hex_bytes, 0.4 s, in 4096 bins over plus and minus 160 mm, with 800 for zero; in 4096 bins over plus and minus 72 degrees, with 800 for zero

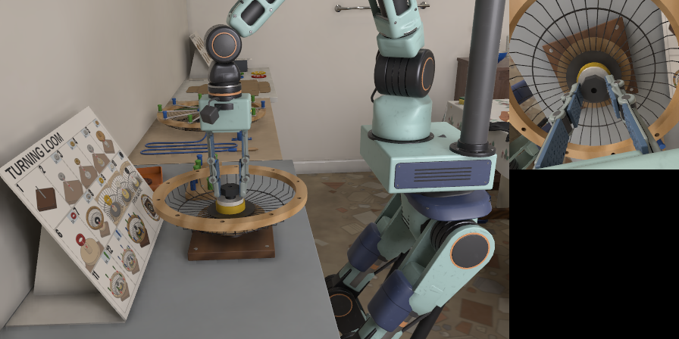R -63 364 925, 0 100 0, -100 0 4, 38. Base. Camera 487, -1 34 94, 100 3 0

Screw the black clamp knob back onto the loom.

8008068028047FBCAACCF800800800
